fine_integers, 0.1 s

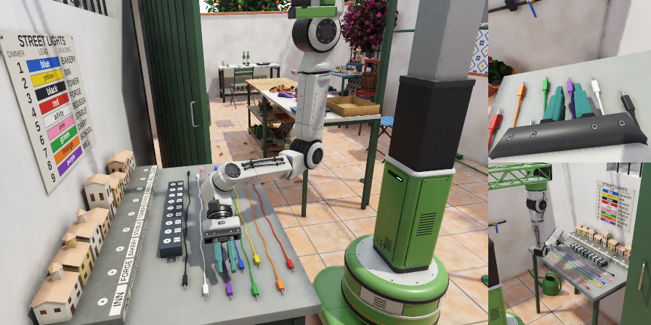R 655 341 43, -2 82 -57, 100 3 0, 21. Base. Camera 681 929 562, -12 -92 -38, -99 15 -3
65529,34102,4262,-16145,-16666,-8447,2131,0,0,0

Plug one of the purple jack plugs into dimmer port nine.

65478,35594,3230,-16153,-16667,-8460,2131,17,19,1
